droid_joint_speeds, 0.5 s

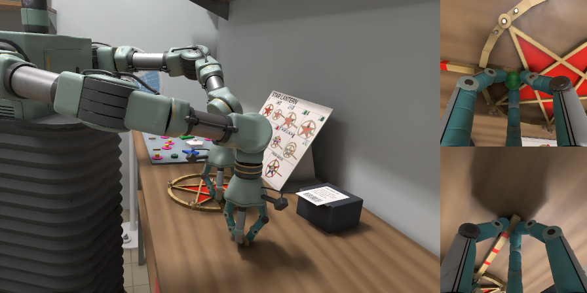R joints 86 18 -103 53 -112 91 -19, 640 -170 15, 0 0 -100, -89 -46 0, 7, tips 0 -16 146, 6 7 143, -6 7 143. L joints 96 6 -117 75 -98 78 -159, 551 11 28, 0 0 -100, -93 36 0, 23, tips 0 19 146, 18 -10 146, -17 -9 146. Torso joints 322. Base. Camera 698 -838 418, -17 94 -28, 98 19 6

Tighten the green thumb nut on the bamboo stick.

[0.00, 0.00, 0.00, 0.00, 0.00, 0.00, 0.00, 1.00, 0.000, 0.000, 0.000, 0.000, 0.000, 0.000, 0.000, 0.000, 0.000, -0.03, 0.02, 0.06, 0.01, -0.07, 0.05, 1.61, 0.78, 0.000, 0.009, 0.000, 0.003, -0.003, 0.000, -0.006, -0.005, 0.000, 0.000, 0.000, 0.000, 0.000]
